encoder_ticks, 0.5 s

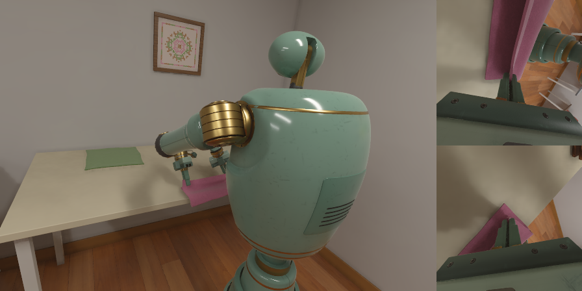R joints 84 -6 -122 43 133 -108 108, 497 -102 42, -24 -41 -88, -35 -81 48, 3. L joints 67 14 -74 48 131 -127 -6, 466 141 42, -54 -9 -84, -84 -8 54, 4. Torso joints 359. Base. Camera -410 534 564, 81 -50 -31, -49 -86 11
3002,1985,664,2538,3564,824,3282,3,2806,2206,1205,2595,3533,602,1984,4,359,0,0,2048

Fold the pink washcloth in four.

3001,1992,662,2555,3557,832,3284,14,2802,2207,1205,2597,3529,605,1982,19,359,0,0,2048
